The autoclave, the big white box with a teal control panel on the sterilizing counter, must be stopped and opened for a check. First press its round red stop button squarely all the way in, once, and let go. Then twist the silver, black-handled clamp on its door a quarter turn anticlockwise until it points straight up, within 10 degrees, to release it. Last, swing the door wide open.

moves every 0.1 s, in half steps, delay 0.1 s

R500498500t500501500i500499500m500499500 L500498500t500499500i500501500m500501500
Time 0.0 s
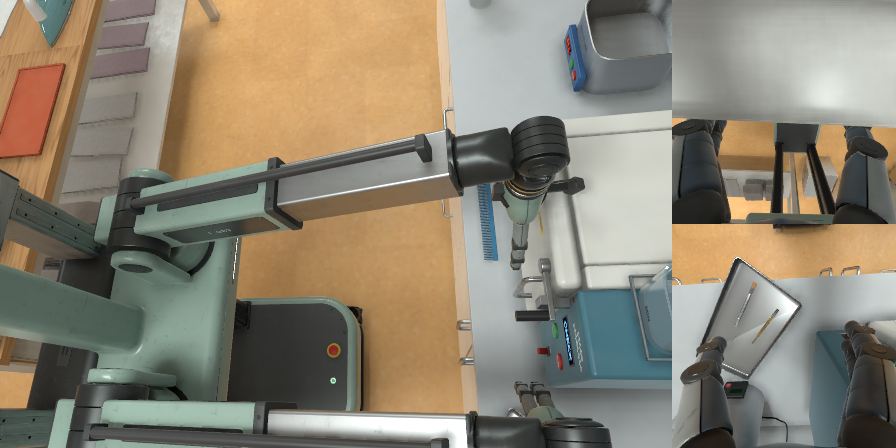C566 R529705237500600500505500600126t500425646i512574647m488574647e504649238 L533698322500600500495500400126t500575645i512426647m488426647e508643323

R500498502501500496500t500512500i500488500m500488500 L494496499502502498500t500488500i500512500m500512500
R498498504499502490500 L484492498503506492500i500512500m500512500
R497500510497502479500t500510499i500490499m500490499 L475488493508512485500t500489500i500511500m500511500
R494500513494504467500t500507499i500490499m500490499 L468484486511518475500t500493500i500511500m500511500
R494502517493506457500t500506500i500489500m500489500 L469484476514522470500t500494500i500511500m500511500
R494502519494508451500t500506500i500488500m500488500 L472486466515524464500t500495500i500511500m500511500
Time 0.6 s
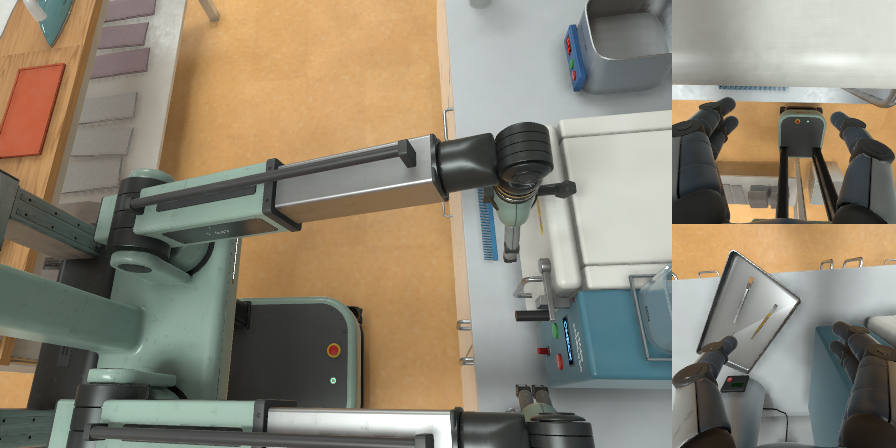C566 R529706238512599498506501600100t500440645i512557646m488557646e495650241 L529697320509600504489505401100t500560646i512443647m488443647e498642319

R496502520494506451500t500506500i500488500m500488500 L479490461515524462500t500494500i500511500m500511500
R495502522494506451500t500507500i500488500m500488500 L481494455515524460500t500493500i500511500m500511500
R496504520492506451500t500508500i500488500m500488500 L484496454515522460500t500492500i500511500m500511500
R495504522492508449500t500509500i500488500m500488500 L484498450515522460500t500491500i500512500m500512500
R495504522492506449500t500509500i500488500m500488500 L482498449515522460500t500491500i500512500m500512500
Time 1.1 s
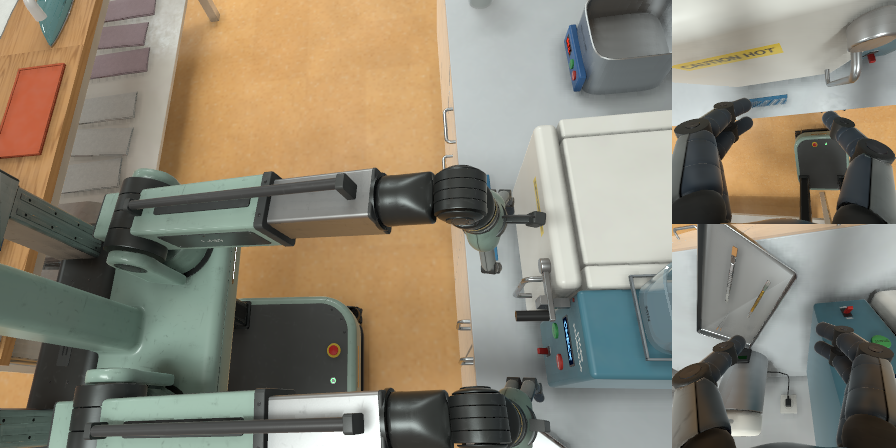C566 R529706242544589492512503599072t500450646i512539647m488539647e475657247 L526695312536593510476520405073t500550646i512460647m488460647e478646309

R496504520494506449500t500509500i500488500m500488500 L480496447515522460500t500491500i500512500m500512500
R496506520494506449500t500509500i500488500m500488500 L476496447515522460500t500492500i500505500m500505500
R496506518494506449500t500511500i500488500m500488500 L475496446515520460500t500489500i500505500m500505500
R496506518494506451500t500512500i500488500m500488500 L474496448515520460500t500488499
R498504518494506451500t500512500i500495500m500495500 L478496451513520459500t500496499i500505499m500505499
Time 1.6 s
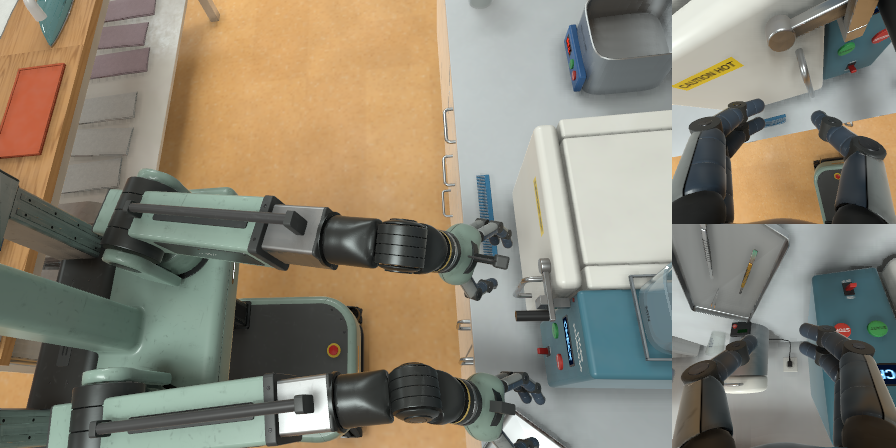C566 R529707246572568485518503598039t500465646i512521647m488521647e459669253 L522695302562577512471538412047t500536646i512472647m488472647e459654301

R498504516497504459500t500512500i500495500m500495500 L481496457512518465500t500486496i500513496m500513496
R498504514498502468500t500513500 L488498468509514475500t500494499i500504499m500504499
R499502510499500480500t500504499i500495499m500495499 L493498479506510485500t500485497i500509498m500509498
Rt500514494i500488495m500488495 Lt500503502i500493502m500493502
Rt500506498i500496499m500496499
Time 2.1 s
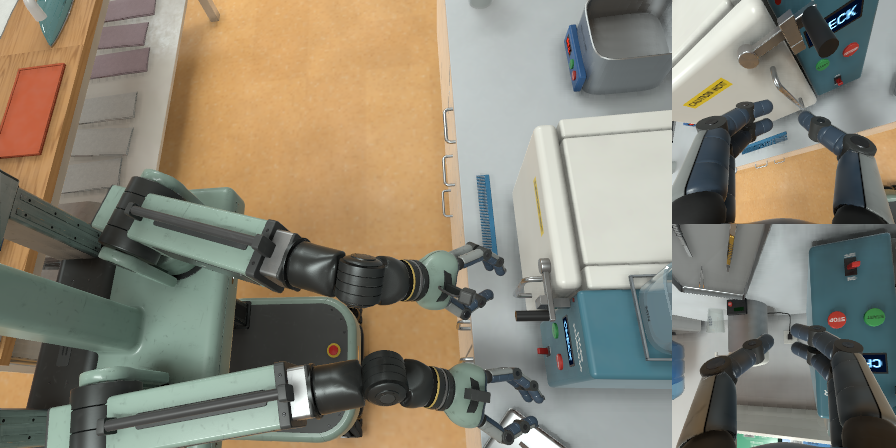C566 R529708248586548482520500598016t500480645i512514646m488514646e452678256 L520694294577563510470550418022t500521643i512482645m488482645e449660298

Rt500513496i500492497m500492497
Rt500497502i500503502m500503502
Rt500495503i500507502m500507502
R500500502500500498500
R501506508499500494500
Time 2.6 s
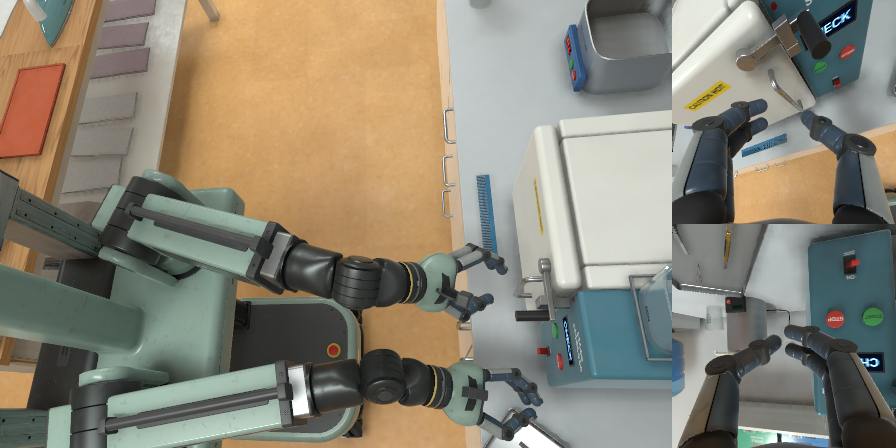C566 R529708248586547482520500598009t500486644i512512646m488512646e452678256 L519694294578562509470550419037t500527646i512474647m488474647e449661298

R504516519498498486500
R506526529497494477500
R507534539496492471500
R507536543498490471500
R504534545497488473500
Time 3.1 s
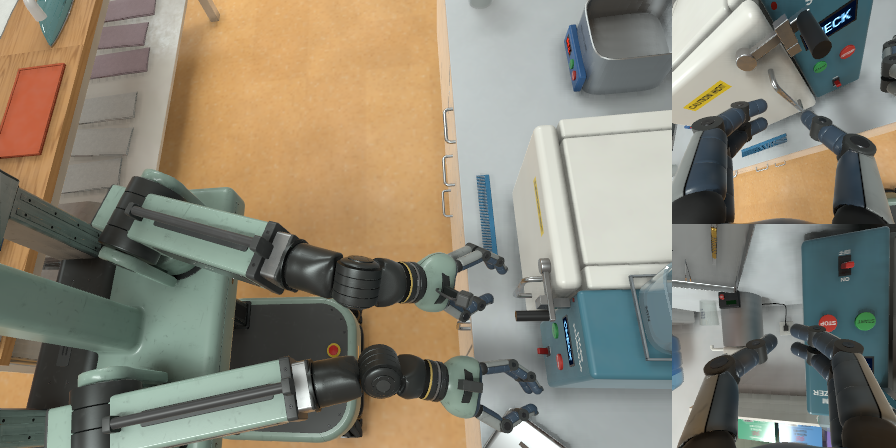C566 R530712253592536483518500598014t500484645i512515646m488515646e450688259 L519694294578562509470550419037t500527646i512474647m488474647e449661298

R505530541499488476500
R509528537499488478500
R521522529499490480500
R530516518498492482500
R539508511500494488500
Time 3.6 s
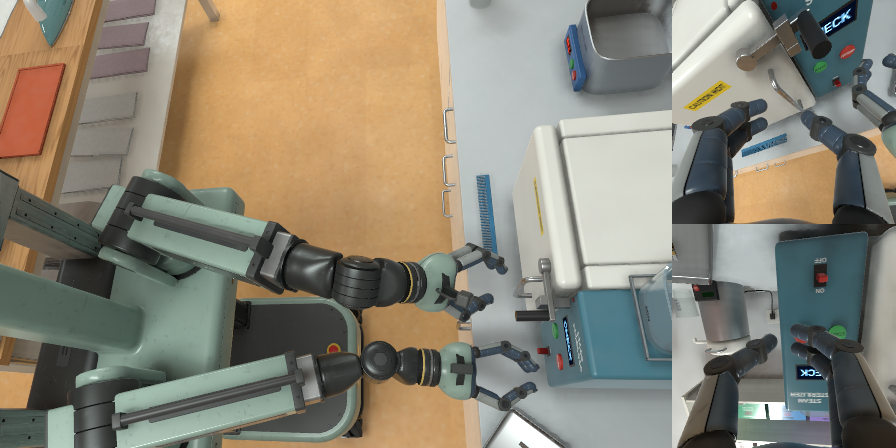C566 R533717260597520490511499599014t500484645i512515646m488515646e450699261 L519694294578562509470550419037t500527646i512474647m488474647e449661298

R540502503
R536500501
R529498498
R522498499
R516498500
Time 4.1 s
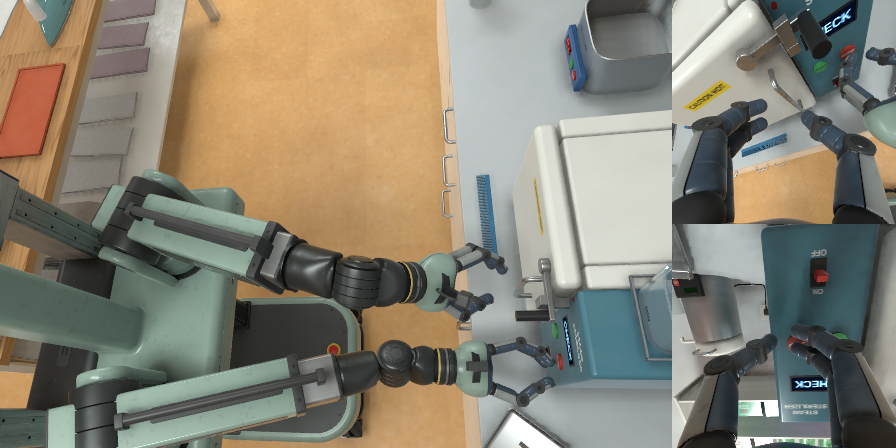C566 R540718261598516492508499600014t500484645i512515646m488515646e457701261 L519694294578562509470550419037t500527646i512474647m488474647e449661298

R512498500
Rm500501501
hold
Rm500502502
Rm500503503
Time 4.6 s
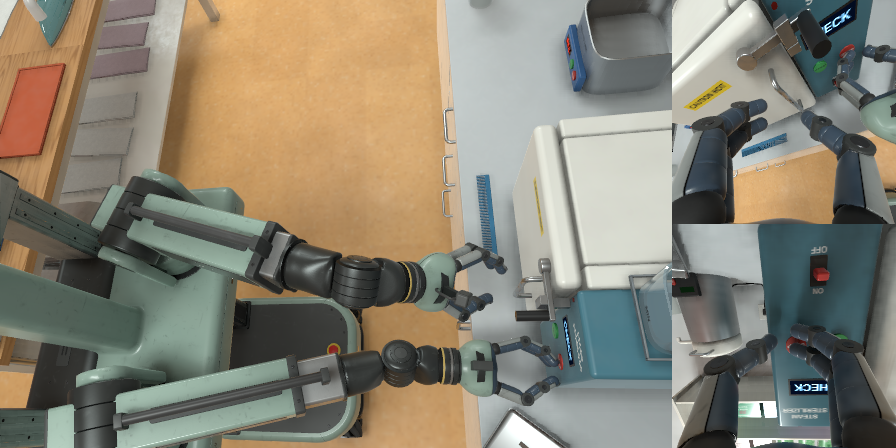C566 R541718262598516492508499600013t500484645i512515646m488513645e457701261 L519694294578562509470550419037t500527646i512474647m488474647e449661298

hold
R501498496m500504503 L501496494501500496500
R492498497m500504503 L500490484503502490500
R473498493500504500500m500504503 L497476463508502483500
R447496485500506498500m500504502 L495462441513504473500
R444488461500510498500 L499458429516506468500
R460480430501514496500m500499499 L509468429517510464500
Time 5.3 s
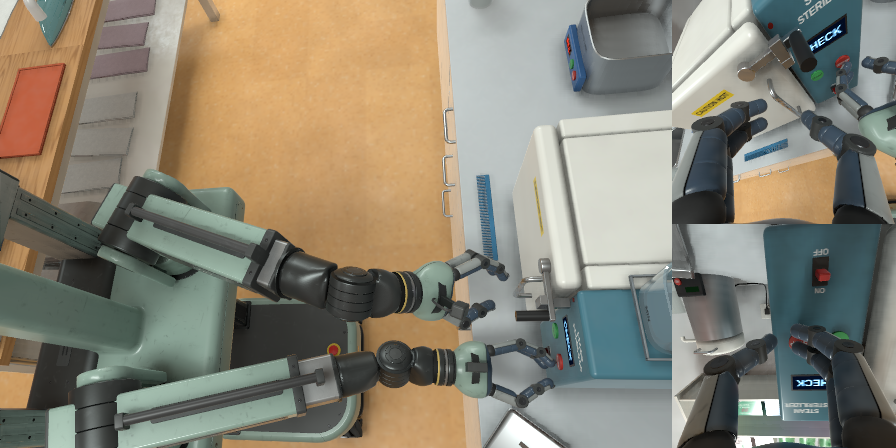C566 R536718260598515490510499600015t500484645i512515646m488517648e451701260 L519690288584554511474556421037t500528646i512474647m488474647e445662291

R484474403501516496500 L525482445512510469500
R500472389501518496500 L543494465507508479500
R504470386500518498500m500499499 L548498484
R502470389500518498500 L541500495
R502474405500516498500 L526498499
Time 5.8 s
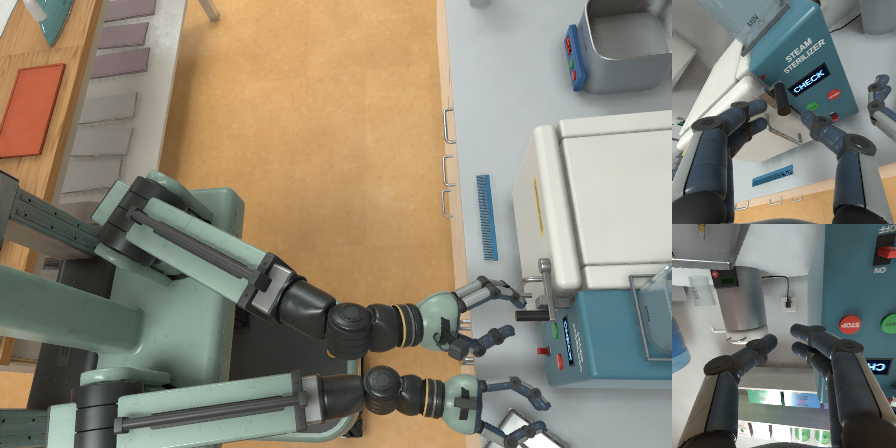C566 R533713240597513480521498598014t500484645i512515646m488515647e450697249 L525687279592538510481565426037t500528646i512474647m488474647e449666286

R501480428501512496500
R502488454 L504498501
hold
hold
hold
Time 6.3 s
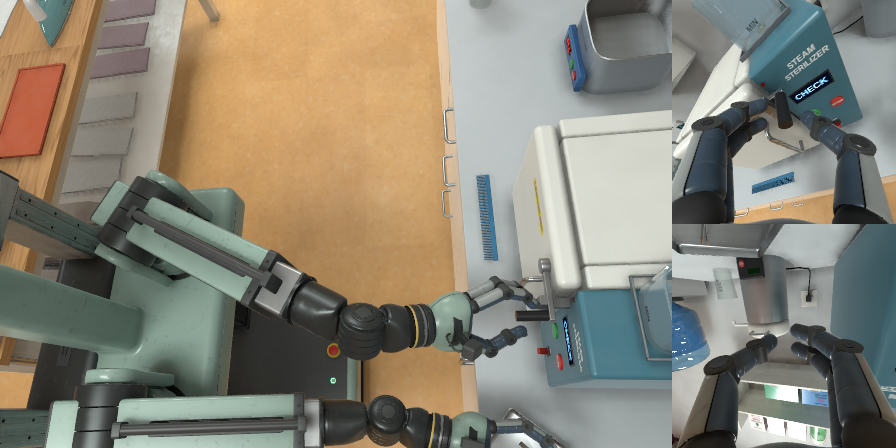C566 R533710228596512474527497596014t500484645i512515646m488515647e450696244 L528687279592538510481565426037t500528646i512474647m488474647e450666286

hold
Lt500493500i500507500m500507500
Lt500488500i500512500m500512500
Lt500488500i500512500m500512500
Lt500495499i500504499m500504499
Lt500484493i500512495m500512495
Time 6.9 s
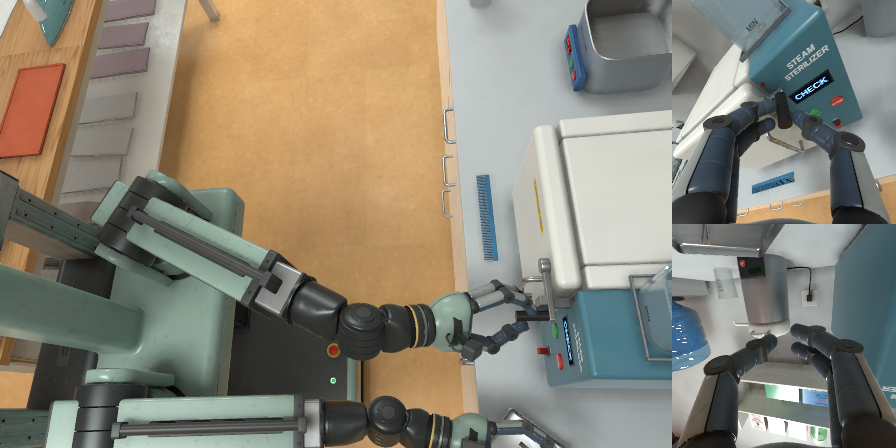C566 R533710228596512474527498596014t500484645i512515646m488515647e450696244 L528687279592538510481565426015t500516646i512485647m488485647e450666286

Lt500493497i500505498m500505498
Lt500483493i500513496m500513496
Lt500473485i500521491m500517493
L500496502t500470482i500524489m500519491
L500488502494498499500m500517492
L499478504486494500500t500475486i500520491m500512494
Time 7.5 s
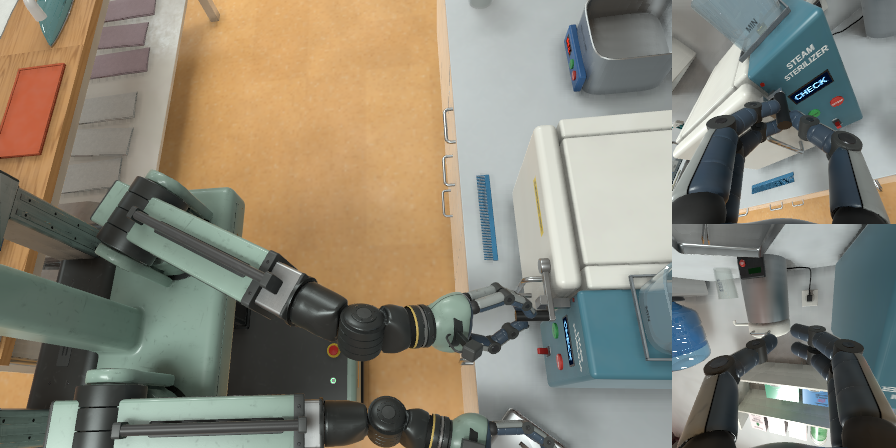C566 R533710228596512474527497596014t500484645i512515646m488515647e450696244 L528687279592538510481565426006t500513644i512488645m488493644e450666286

L499460508474488499500
L500448514466484500500t500476487i500519491
L499442522458480499500t500477488i500518492m500510495
L500440530456480498500
L501444540454478496500t500479489m500510495
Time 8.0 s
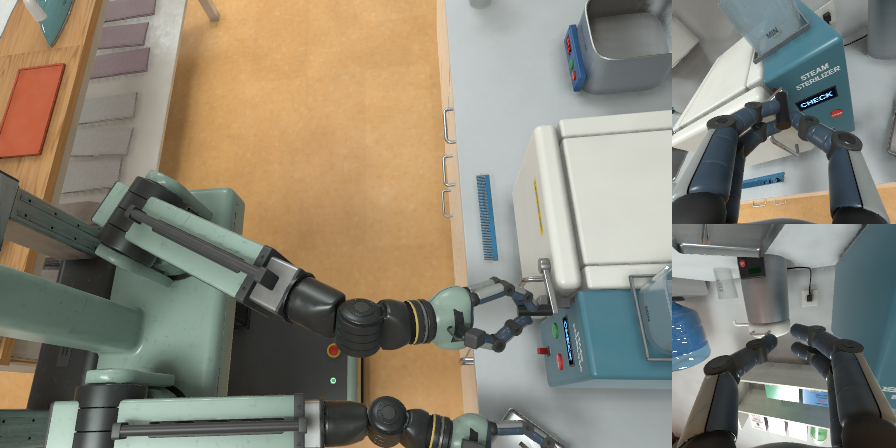C566 R533710228596512474527497596014t500484645i512515646m488515647e450696244 L528679281591539510489549413005t500512644i512488645m488493644e451658287

L502448547456478496500t500480490
L501454555456476496500i500517492
L501462559456476498500t500481491i500517493m500509496
L502470563456478498500
L500478561460478497500
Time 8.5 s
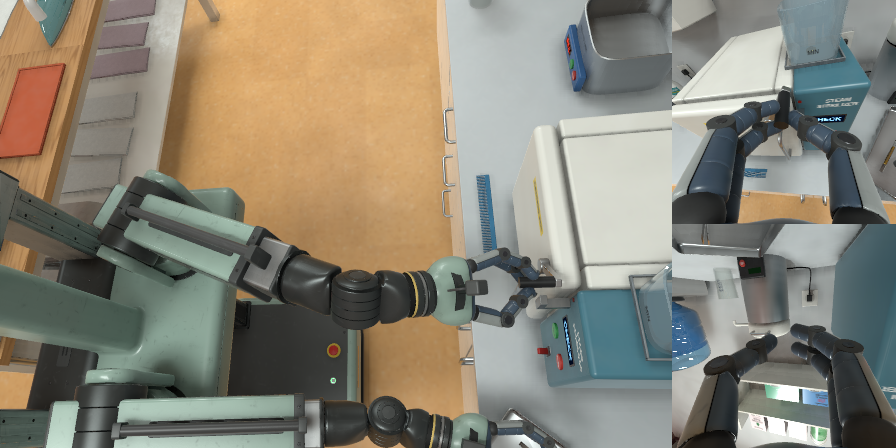C566 R533710228596512474527497596014t500484645i512515646m488515647e450696244 L528670290591541511504519402004t500511643i512487646m488494644e451651294

L501486553468482498500t500484492m500507496
L499492538478486497500t500486494i500517493m500505497
L499494524486492498500t500487495i500516493m500504498
L498494514494496499500t500489495m500503498
Li500515494
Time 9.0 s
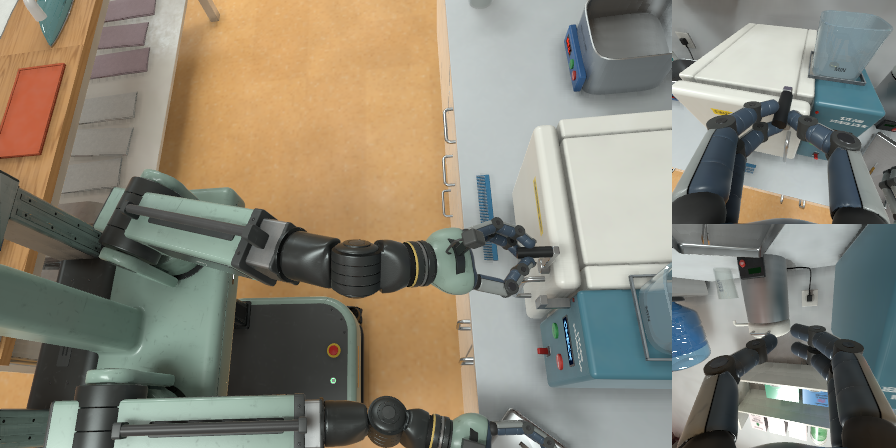C566 R533710228596512474527497596014t500484645i512515646m488515647e450696244 L529668297590542512513500401004t500511644i512487646m488494645e451650299

Lt500490496i500513494m500502498
R498496502 Lm500501498
Lt500491497i500512495m500501499
Lt500496498i500505498
Lt500500499i500499500m500501500
R500498502 Lt500502500i500497500m500498500
Lt500503500i500495500m500496500
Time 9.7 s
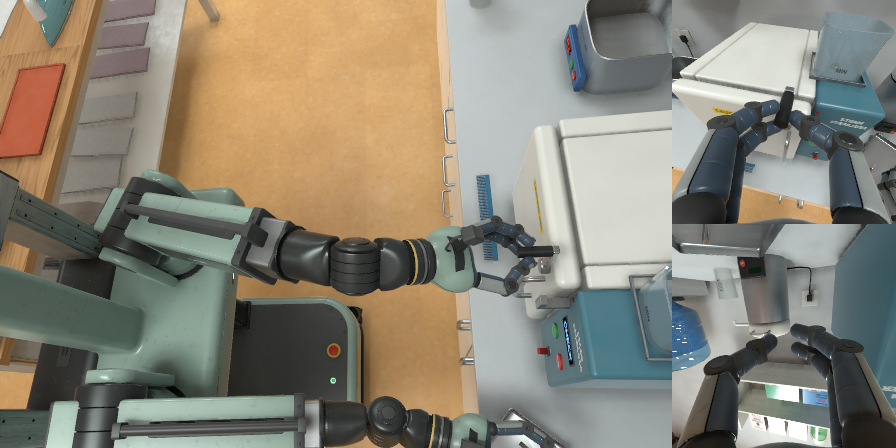C566 R533710228596512474527497596014t500484645i512515646m488515647e450696244 L529668298590542512514499401009t500515644i512487646m488492645e451650299

Lt500508500i500491500m500487500
Lt500509500m500485500
Lt500510500m500488501
Lt500503500m500495501
L492500499t500499501
